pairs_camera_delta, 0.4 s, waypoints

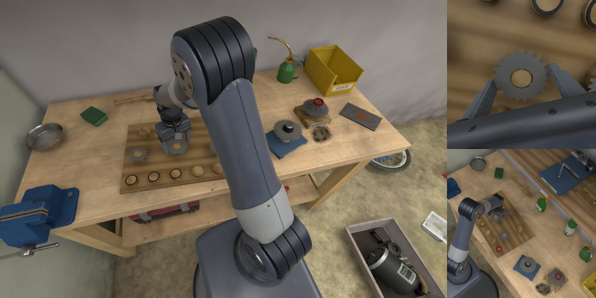R -175 -17 762, -6 61 79, -78 46 -42, 83. Camera 668, 0 -57 -82

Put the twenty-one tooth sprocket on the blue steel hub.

position x=+0 y=-1 z=+0 rotation rx=-0.8 ry=-0.9 rz=+1.1 grip=-10
